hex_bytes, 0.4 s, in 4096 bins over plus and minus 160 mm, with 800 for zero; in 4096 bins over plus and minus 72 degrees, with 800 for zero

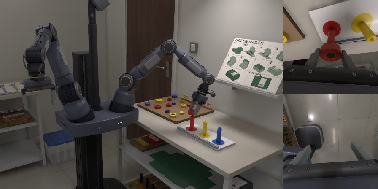R -456 428 1207, 0 100 0, -81 0 -59, 110. L 329 622 1661, -39 92 -11, 28 0 -96, 57. Base. Camera 754, 0 30 96, 100 -1 0

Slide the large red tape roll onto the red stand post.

80080080080080080000087A8018B6800800800935800800800
